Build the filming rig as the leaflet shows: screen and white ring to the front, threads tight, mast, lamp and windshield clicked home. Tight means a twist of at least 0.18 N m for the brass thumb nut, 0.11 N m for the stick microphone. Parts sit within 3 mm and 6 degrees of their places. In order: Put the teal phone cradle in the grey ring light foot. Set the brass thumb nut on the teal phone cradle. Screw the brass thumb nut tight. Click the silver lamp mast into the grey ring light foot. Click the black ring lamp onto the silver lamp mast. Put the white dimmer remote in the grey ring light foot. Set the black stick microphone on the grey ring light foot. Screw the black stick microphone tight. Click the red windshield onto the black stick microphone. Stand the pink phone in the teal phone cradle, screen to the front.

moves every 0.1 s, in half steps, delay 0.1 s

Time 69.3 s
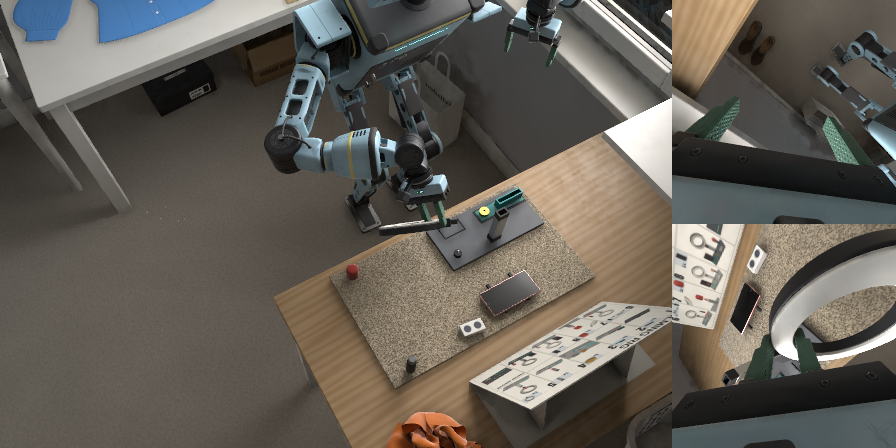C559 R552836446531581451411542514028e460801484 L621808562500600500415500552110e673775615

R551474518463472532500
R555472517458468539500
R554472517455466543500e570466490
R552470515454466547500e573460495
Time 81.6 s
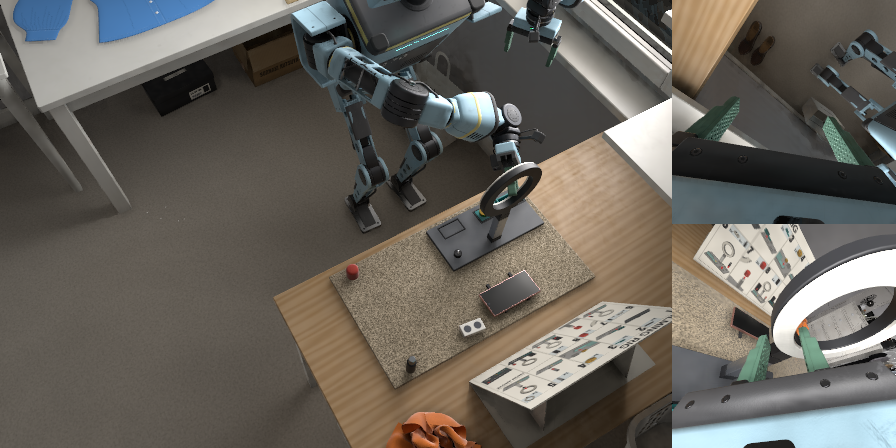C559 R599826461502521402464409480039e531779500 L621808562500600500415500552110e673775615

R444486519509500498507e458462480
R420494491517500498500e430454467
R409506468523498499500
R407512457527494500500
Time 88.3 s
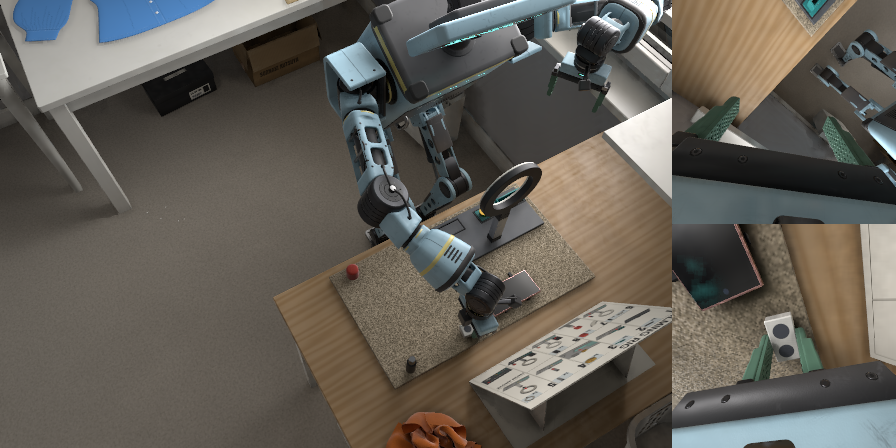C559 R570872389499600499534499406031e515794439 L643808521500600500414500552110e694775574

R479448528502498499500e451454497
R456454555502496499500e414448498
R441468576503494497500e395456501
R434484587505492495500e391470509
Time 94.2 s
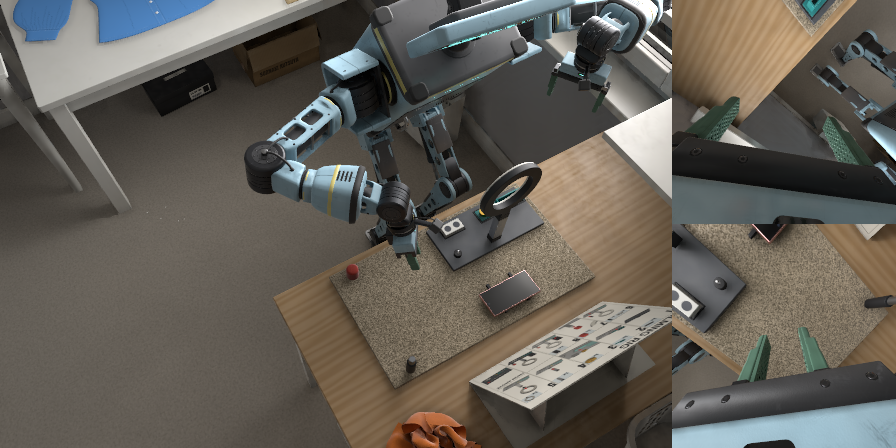C559 R534841417529593478480483403038e447787460 L643808521500600500414500552110e694776573

R471512398500536475500e495508505
R473512399500536475500e500506498
R473514397499534477500e511504490
R473518397501532478500
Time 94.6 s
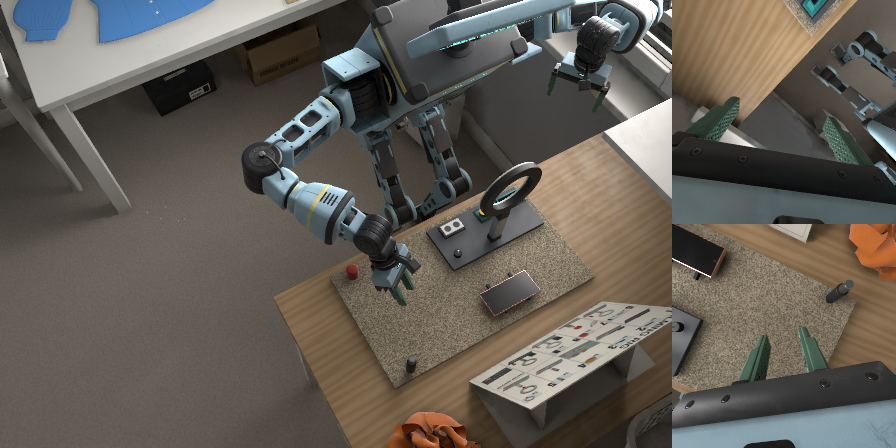C559 R527844394538587468451489413038e447789459 L643808521500600500414500552110e694776573

R479522400501528480500
R487526408500524484500
R498530432501518488500
R508528459500510492500
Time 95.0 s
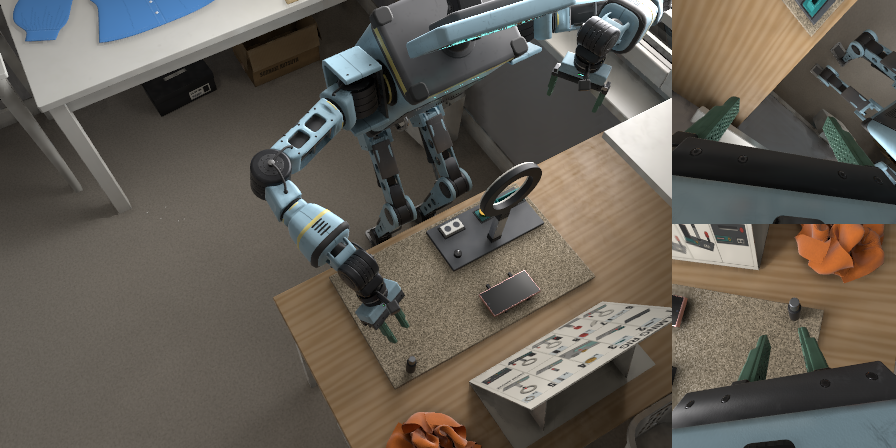C559 R522849374542582461434498425038e454791454 L643808521500600500414500552110e694776573

R511518482
R505506495
hold
hold
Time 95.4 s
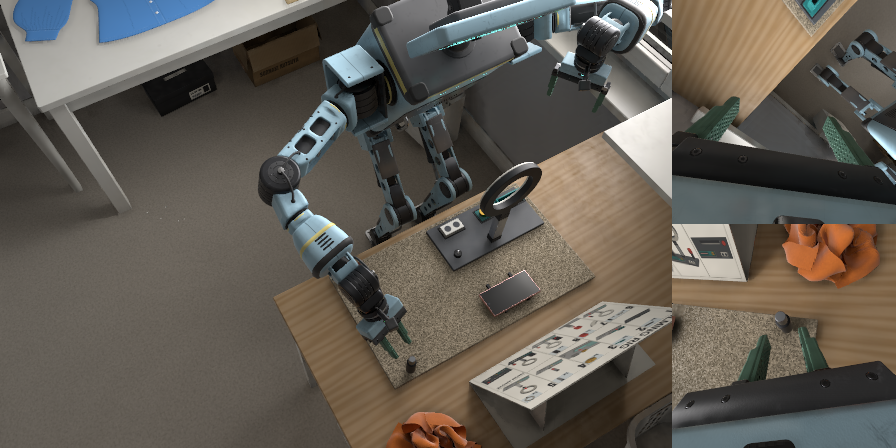C559 R523852370543581460432500427038e456791453 L643808521500600500414500552110e694776573

R507512496
R513526491501500502500
R517536488
R520538484
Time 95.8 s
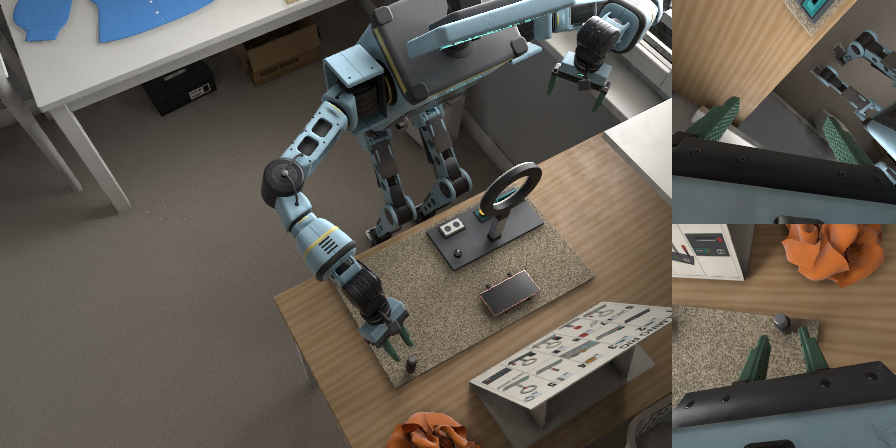C559 R526857368542582460432499426038e459793450 L643808521500600500414500552110e694776573

R521538482
R519536482
R516532485e528510484
R513524489e524506487
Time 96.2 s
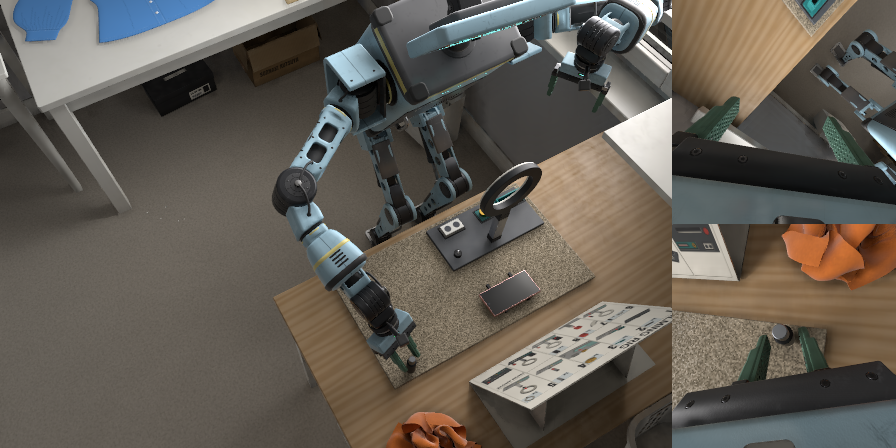C559 R530865364542582460432499426038e466796446 L643808521500600500414500552110e694776573

R508512494
hold
hold
R500500500500500500462
hold
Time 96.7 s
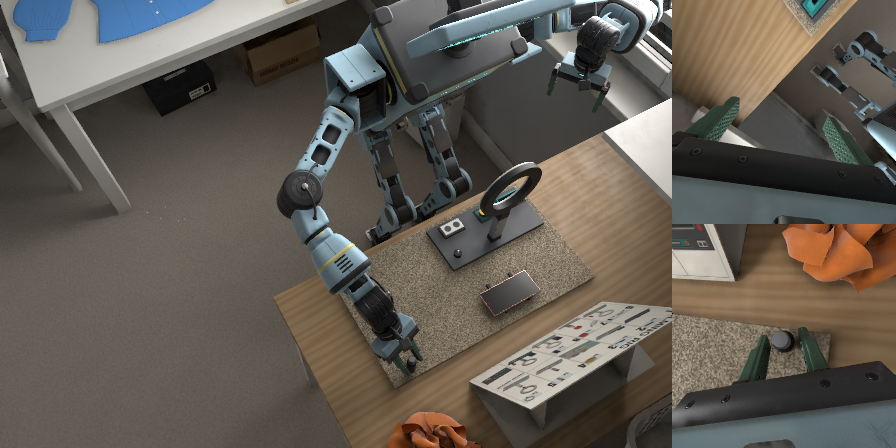C559 R531867364542581460432499426037e467796446 L643808521500600500414500552110e694776573

hold
R500500500
hold
hold
R500478500
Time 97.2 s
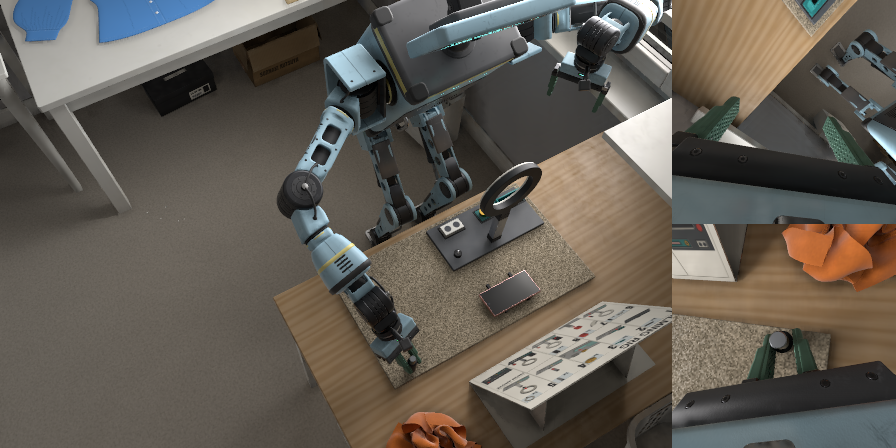C559 R531867364542582460432499426023e467796446 L643808521500600500414500552110e694776573

R503456505500496500500
R515448530501486502500
R529458558503478505500
R543476578502470507500
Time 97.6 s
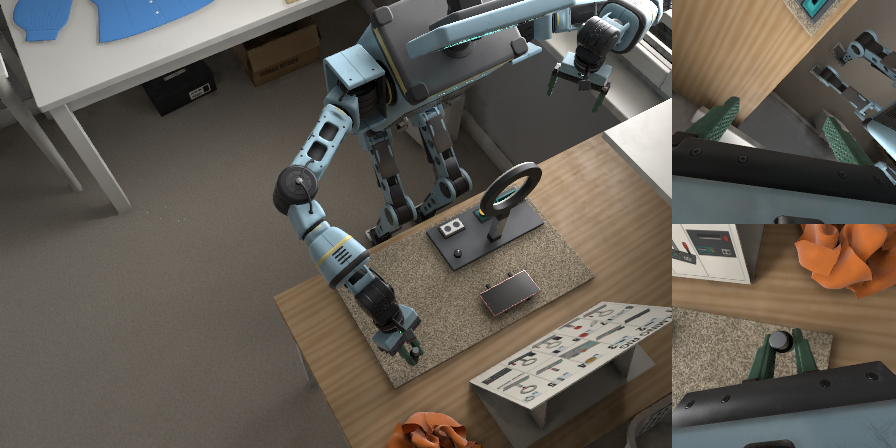C559 R534857370544583465439499420023e464792448 L643808521500600500414500552110e694776573

R549496588502462507500
R550502592502458507500e493490504
R545502593505458505500
R545498593505456503500
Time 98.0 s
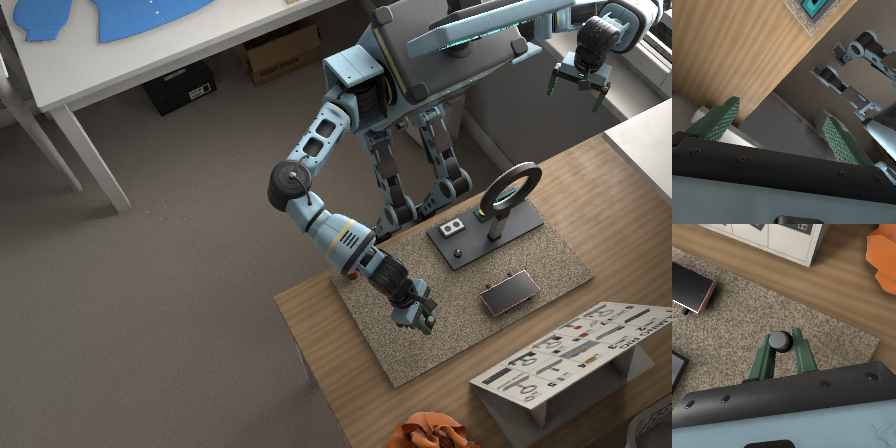C559 R545856390548585481466498406023e462790449 L643808521500600500414500552110e694776573

R544496593503454503500
R544490593502454500500
R542488592502454499500
R540484592503454497500
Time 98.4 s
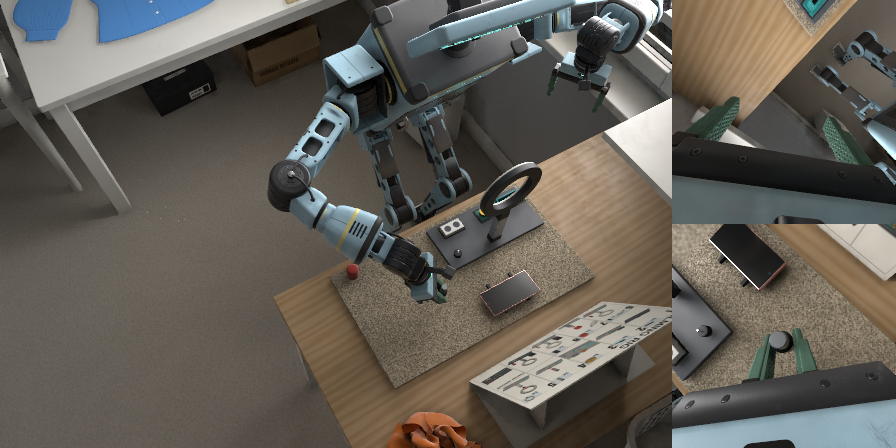C559 R554855410551586500500499400023e462791449 L643808521500600500414500552110e694776573

R540482592503456497500e507494496
R537480593503458495500e514492493
R537482595502460492500e507496496
R534490590502466492500e514502493
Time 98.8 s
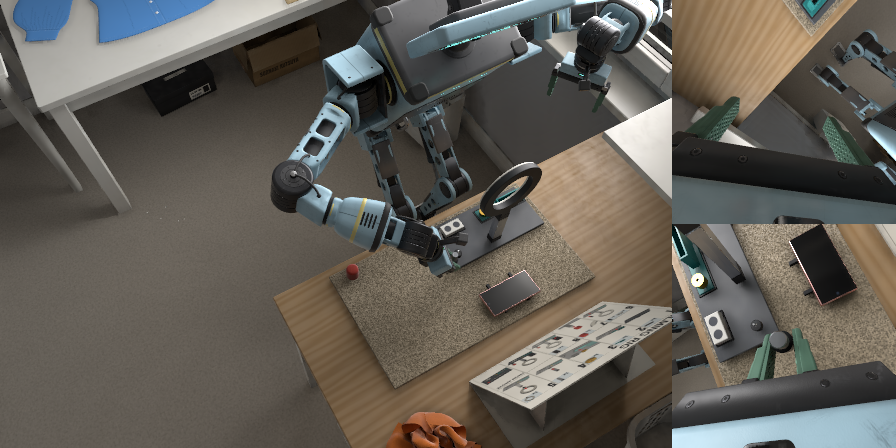C559 R563851431552584518532500405023e464790448 L643808521500600500414500552110e694776573

R530504579501472494500e512506493
R519520550501482494500e514510493
R507532520503490497500
R503522505
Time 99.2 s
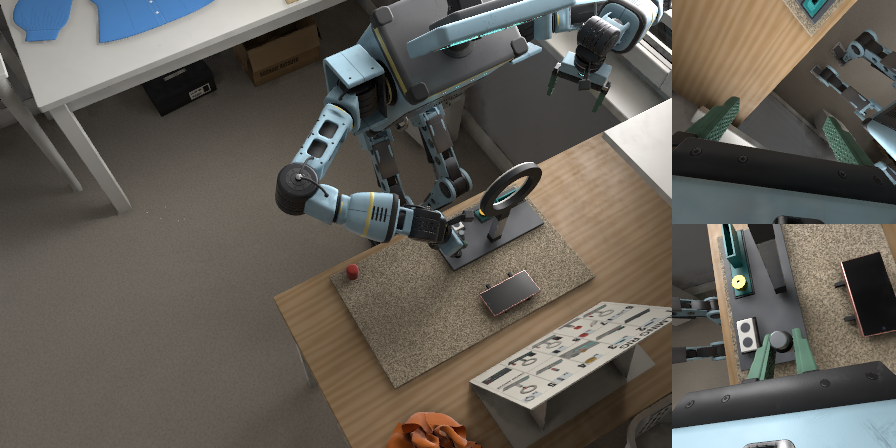C559 R567854443551582527546500411023e467792446 L643808521500600500414500552110e694776573

R500508500500500500500
hold
R498500500
hold
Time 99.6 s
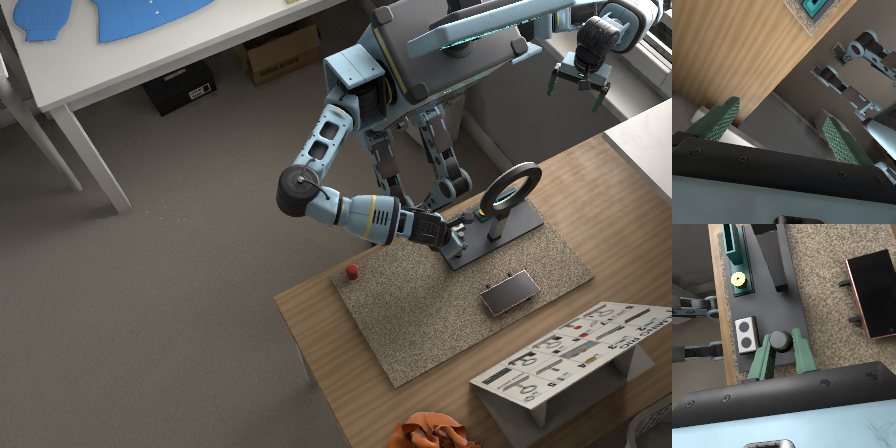C559 R567855443551582527546500411023e467792446 L643808521500600500414500552110e694776573

R502504499
R507506498
R505508497
R502510499
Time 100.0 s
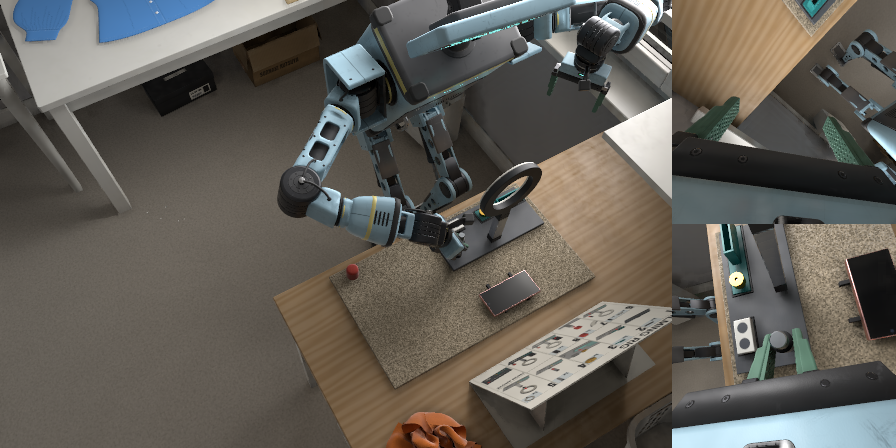C559 R568857442551582527546500411023e468793446 L643808521500600500414500552110e694776573

R500512500
R500512500
R500512500
R500512500
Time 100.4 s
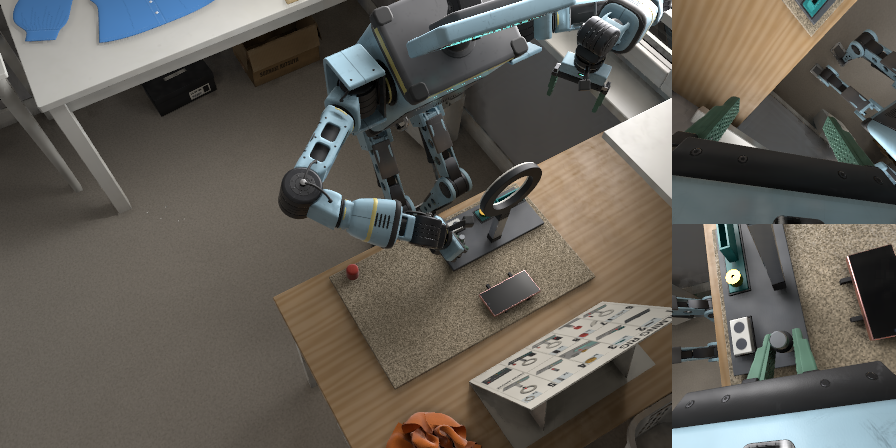C559 R568859443551582527546500411023e468794445 L643808521500600500414500552110e694776573

R498510500
R500500500
hold
hold
hold
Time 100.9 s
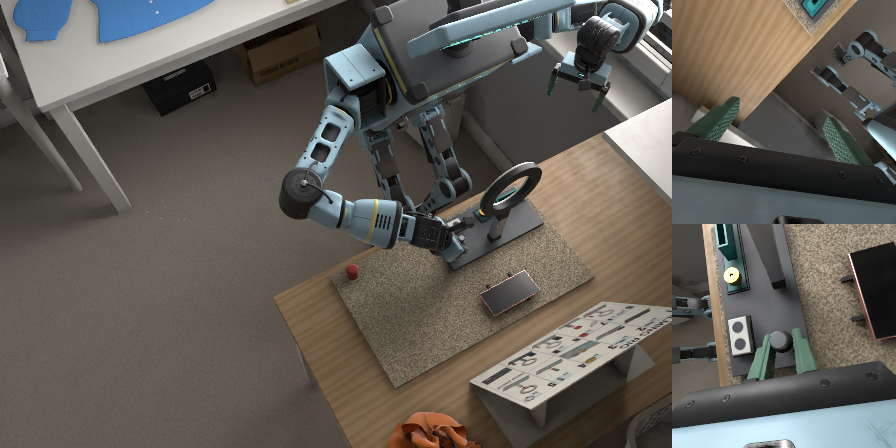C559 R568860443551582527546500411023e468794445 L643808521500600500414500552110e694776573

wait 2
R499500498500522502500e488484505
R499500496500544502500
R499502496500552502500
R497502495500552502500
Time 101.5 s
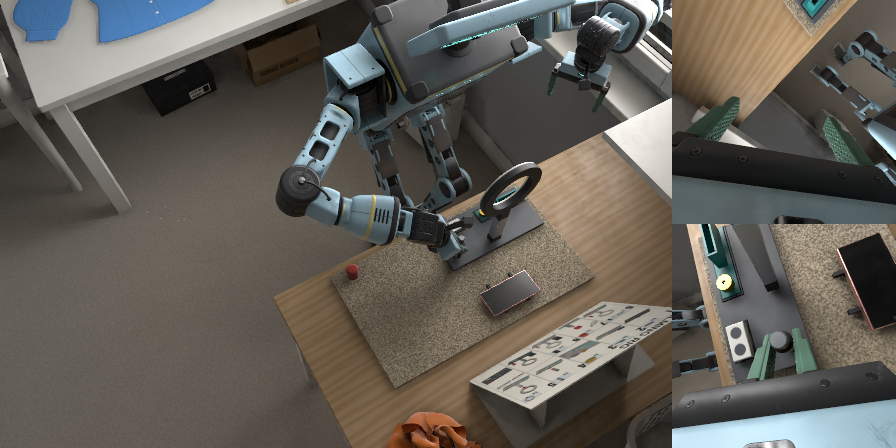C559 R568860442556582515526500403023e465791447 L643808521500600500414500552110e694776573

R497502495500550502500e495478503
R497502495500550502500
R497502497500550502500
R497502497500550502500e507506496
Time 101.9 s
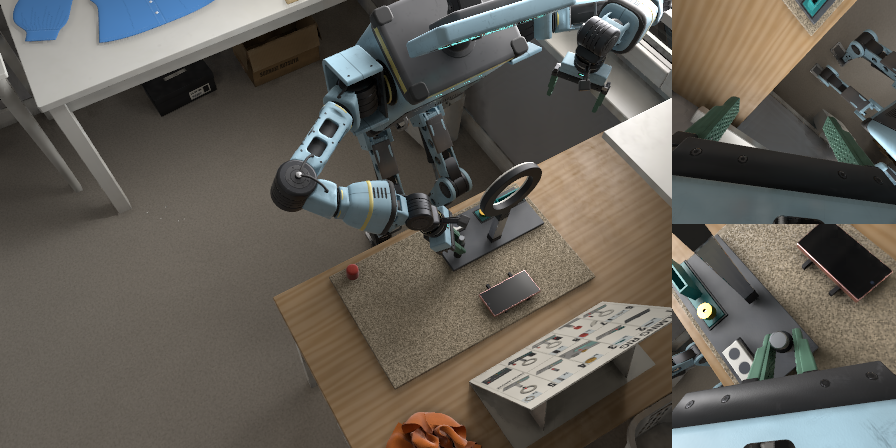C559 R569860441557582492488499401023e465790447 L643808521500600500414500552110e694776573

R497502497500554502500
R497502497500560502500
R497502497500566500500e546518480
R495502497500574500500
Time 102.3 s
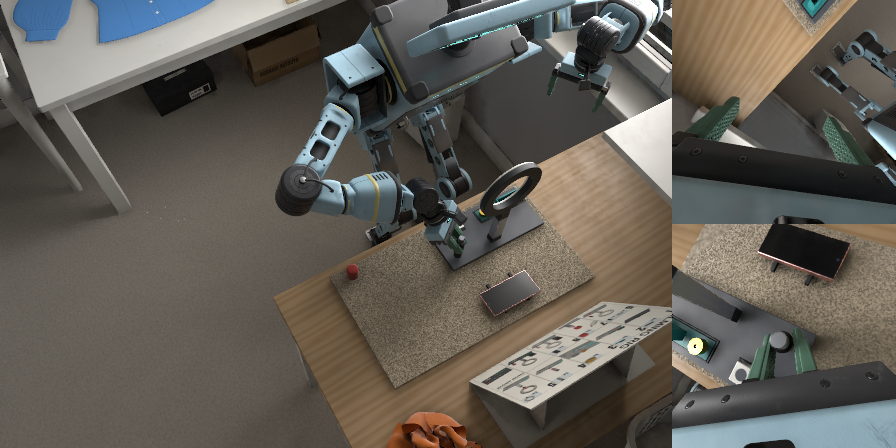C559 R568860441549581469447499415023e471793444 L643809521500600500414500552110e694776573

R495504497502586500500e588518470
R493504496502596500500
R493504496500604500500e621520476
R492504498500600500500e610522485
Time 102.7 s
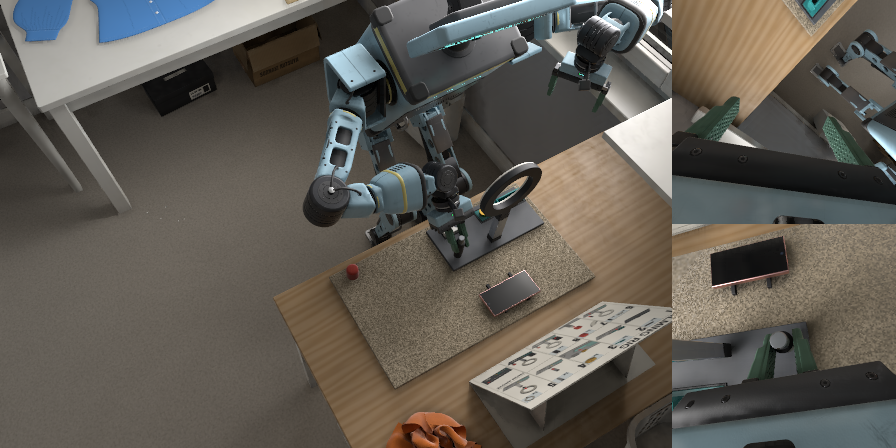C559 R567859440519581444406498466023e493797438 L643808521500600500414500552110e694776573

R494504501500564500500
hold
hold
hold
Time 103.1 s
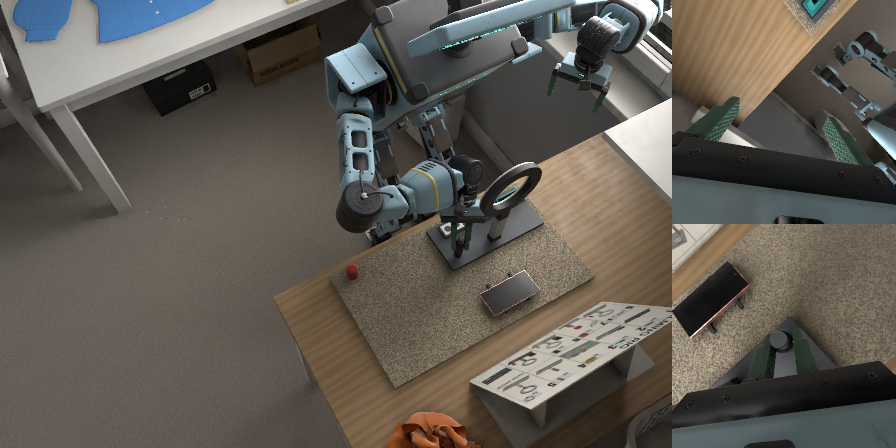C559 R567859440496581441400499504023e502799438 L643808521500600500414500552110e694776573

R500500500
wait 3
R500500500500500500514
R500502500500500500512
R500504500
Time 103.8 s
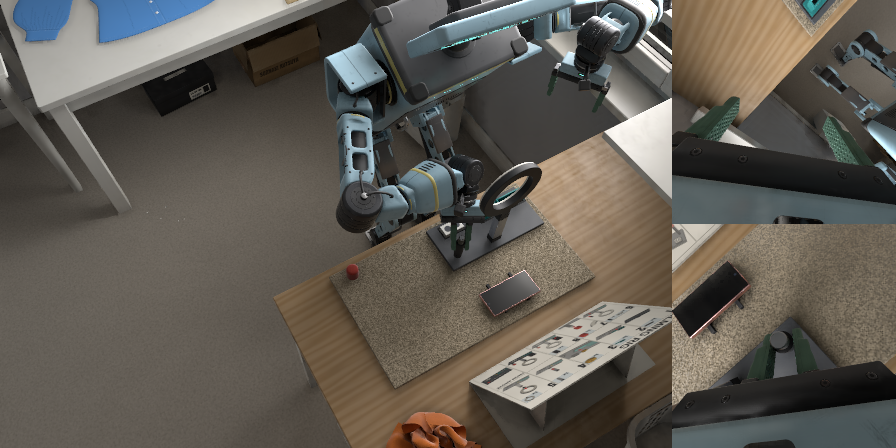C559 R567859440496581441400498504036e502799438 L643808521500600500414500552110e694776573

hold
R500500500500498500500
R502500500502462500500
R504500501502416500500e404480508
